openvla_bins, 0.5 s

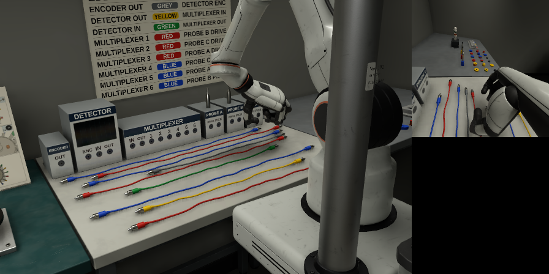R 205 -47 1293, 7 74 67, 99 -10 1, 28, tips 23 33 155, 23 101 156, 8 62 105, -14 57 94, -30 56 84. Base. Camera 482, -4 -94 -34

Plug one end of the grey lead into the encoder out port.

165 144 167 137 172 153 52 128 128 128 128 128 128 128 128 128 128 128 128 128 128 128 128 128 128
